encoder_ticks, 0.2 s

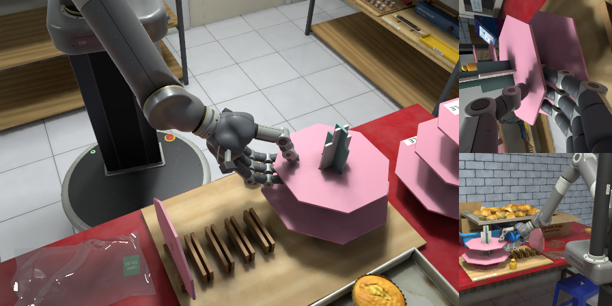R joints 8 45 27 116 90 36 12, 586 343 149, 25 79 -56, -16 -53 -83, 20, tips 0 -23 176, 30 20 178, 0 20 178, -30 20 178. Torso joints 749. Camera 1103 87 789, -65 18 -74, 26 97 0
2138,2560,2353,3367,3073,2460,2186,20,0,-23,176,30,20,178,0,20,178,-30,20,178,749

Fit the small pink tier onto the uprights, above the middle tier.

2135,2553,2350,3368,3064,2451,2203,19,0,-22,176,30,20,178,0,20,178,-30,21,179,749
